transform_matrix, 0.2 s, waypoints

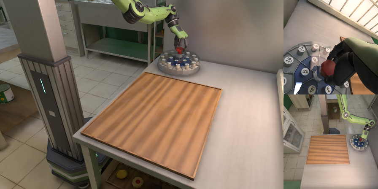R 409 -557 122, 1 1 -100, -39 -92 -1, 39, tips 10 18 124, 24 72 125, 6 72 125, -10 43 56. Base. Camera -734 -880 568, 74 38 -56, 45 -89 -1
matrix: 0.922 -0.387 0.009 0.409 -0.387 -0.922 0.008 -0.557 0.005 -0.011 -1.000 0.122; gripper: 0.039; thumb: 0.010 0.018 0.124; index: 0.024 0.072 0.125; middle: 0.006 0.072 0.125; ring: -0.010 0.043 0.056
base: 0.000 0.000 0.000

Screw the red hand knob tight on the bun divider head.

matrix: 0.855 -0.519 0.013 0.409 -0.519 -0.854 0.024 -0.555 -0.001 -0.027 -1.000 0.122; gripper: 0.024; thumb: 0.020 0.047 0.117; index: 0.022 0.057 0.122; middle: 0.005 0.058 0.120; ring: -0.010 0.042 0.056
